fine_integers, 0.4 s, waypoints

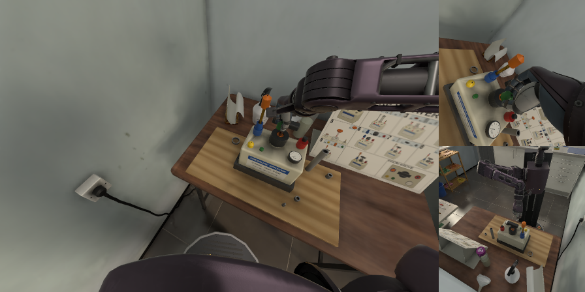R 450 -130 295, 2 -14 -99, 99 13 0, 14, tips 13 24 104, 21 51 105, 6 50 106, -9 36 47, -18 35 42. Base. Camera 124 8 603, 59 8 -80, 12 -99 0
45039,-13026,29529,19985,22783,-1469,1444,1286,2385,10438,2077,5128,10502,593,5049,10554,-855,3570,4671,-1823,3494,4239,0,0,0

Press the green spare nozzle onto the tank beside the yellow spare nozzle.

45378,-10175,20490,19993,22843,-1392,54,1491,4753,9545,1847,4063,10113,471,3767,9959,-865,3590,4644,-1764,3417,4301,-6,5,4
